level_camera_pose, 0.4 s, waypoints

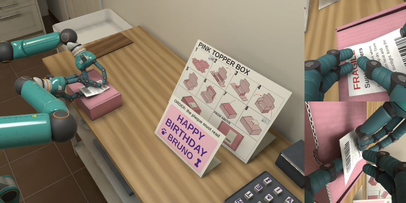R -288 808 918, 72 48 50, 37 -88 30, 25, tips 0 -24 145, 12 18 146, -12 18 147. L -222 822 969, 57 65 -50, -82 38 -43, 5, tips 0 11 145, 12 -11 147, -12 -10 147. Base. Camera 912, 0 69 72, 100 0 0
R428702479572548550537412530025t500500500i500500500m500500500 L445706492557565450418538457005t500500500i500500500m500500500 B500500500

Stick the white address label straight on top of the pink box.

R426702478572549550538413531020t500506499 L445709492555567450417536457013t500508503m500501501
